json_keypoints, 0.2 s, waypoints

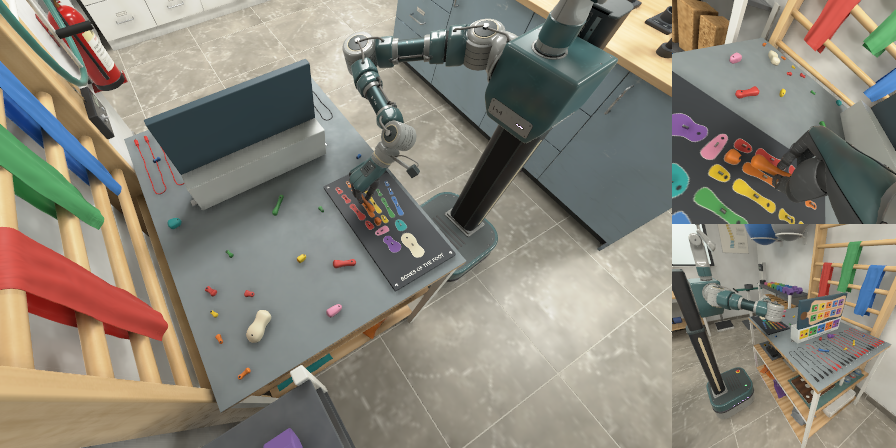R 504 -100 853, 1 2 -100, 99 -12 1, 0, tips 15 36 125, 16 57 126, 7 45 63, -10 41 56, -22 41 51. Base. Camera 878 309 1692, -26 -41 -88, -82 58 -2
{"arm": {"points": [502.5, -103.2, 973.1, 494.2, -99.2, 853.1, 514.2, -101.6, 853.3], "thumb": [15.2, 35.6, 124.9], "index": [16.2, 56.7, 126.4], "middle": [6.7, 44.9, 62.8], "ring": [-9.6, 41.3, 56.3], "little": [-21.7, 41.2, 50.9]}, "base": [0.0, 0.0, 0.000]}

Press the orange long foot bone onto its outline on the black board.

{"arm": {"points": [499.8, -101.8, 970.6, 490.6, -97.7, 850.6, 510.4, -100.4, 850.7], "thumb": [16.8, 46.6, 121.8], "index": [17.9, 45.1, 122.6], "middle": [6.6, 45.0, 62.7], "ring": [-10.6, 43.2, 55.4], "little": [-21.6, 42.1, 51.0]}}
